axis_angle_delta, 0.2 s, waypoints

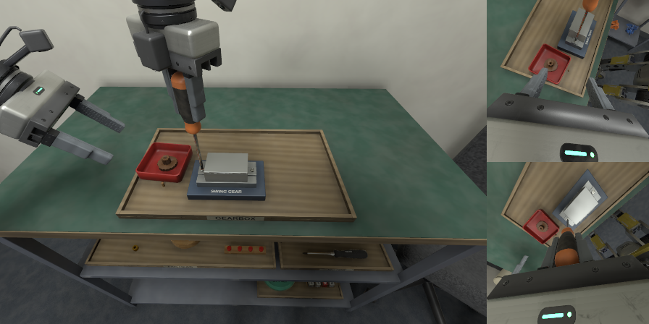R 405 106 195, 0 0 -100, -52 -85 0, 29. L 388 253 139, 14 -64 -75, -98 -21 0, 75. Base. Head 3 46. Camera 120 4 377, 69 4 -72, 6 -100 0

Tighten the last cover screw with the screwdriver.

right position: 0.0 0.1 -0.4; rotation: 0.00 0.00 -1.00 31.2; gripper: 1.9
left position: 0.0 0.0 0.0
base: 0.0 0.0 0.0
